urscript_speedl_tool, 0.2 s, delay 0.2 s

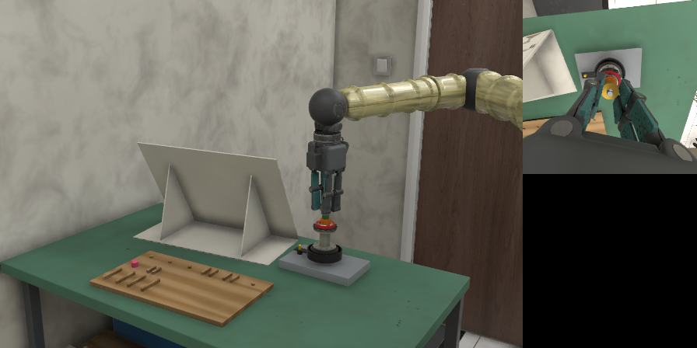R 155 443 1348, 2 100 1, 56 0 -83, 25. Base. Camera 614, 0 27 96, 100 0 0

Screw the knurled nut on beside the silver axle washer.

speedl(in_tool([-0.001, -0.001, -0.001, -0.06, -0.03, 1.04]), a=5)
rq_move(212)
set_base([0.000, 0.000, 0.00])
